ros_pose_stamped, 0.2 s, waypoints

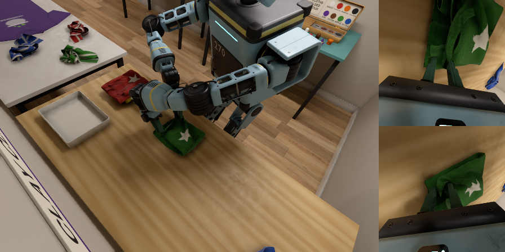R 326 24 37, -3 55 -84, -30 79 53, 28. L 452 72 37, -26 46 -85, -30 80 52, 26. Base. Camera 655 654 844, -34 -53 -78, -90 43 10
right_pose: {position: {x: 0.3263, y: 0.0237, z: 0.0372}, orientation: {x: -0.151, y: 0.946, z: 0.284, w: 0.030}}
right_gripper: {position: 0.0277}
left_pose: {position: {x: 0.4518, y: 0.0718, z: 0.0365}, orientation: {x: 0.185, y: -0.944, z: -0.261, w: 0.087}}
left_gripper: {position: 0.0257}
base: {forward: 0.0000, left: 0.0000, turn_left: 0.000}

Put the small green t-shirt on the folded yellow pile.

right_pose: {position: {x: 0.3296, y: 0.0148, z: 0.0382}, orientation: {x: -0.151, y: 0.946, z: 0.284, w: 0.029}}
left_pose: {position: {x: 0.4557, y: 0.0637, z: 0.0365}, orientation: {x: 0.185, y: -0.944, z: -0.261, w: 0.087}}
left_gripper: {position: 0.0297}
base: {forward: 0.0000, left: -0.0002, turn_left: -0.001}
